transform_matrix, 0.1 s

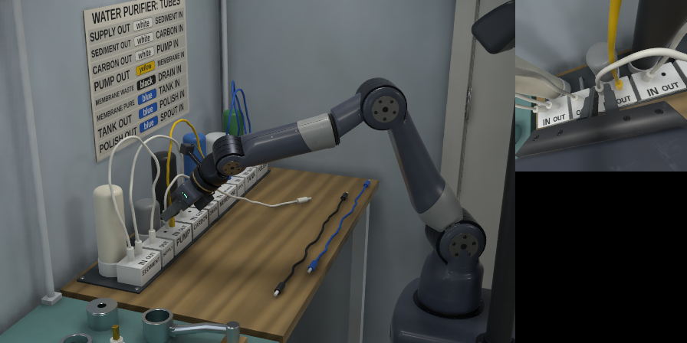R 678 215 899, 70 0 -72, -2 -100 -2, 14. Base. Camera -53 1498 1526, 35 -87 -34, -93 -37 0
matrix: 0.717 -0.020 0.697 0.678 -0.027 -1.000 -0.001 0.215 0.697 -0.018 -0.717 0.899; gripper: 0.014
base: 0.000 0.000 0.000

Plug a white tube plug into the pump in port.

matrix: 0.705 -0.003 0.709 0.681 -0.001 -1.000 -0.003 0.215 0.709 0.002 -0.705 0.897; gripper: 0.000
